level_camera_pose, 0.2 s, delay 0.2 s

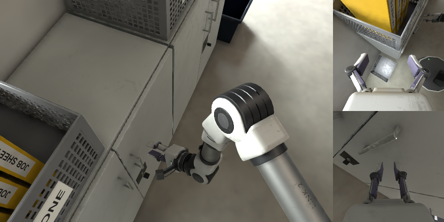R -67 869 303, -76 47 46, -14 -80 59, 28. L -377 407 -195, -14 73 67, 99 16 3, 96. Camera 1540, -2 89 46, 100 2 0
R483717326424547546486420559028 L406602201486573567599516503096

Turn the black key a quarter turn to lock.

R485743321415528545490408538028
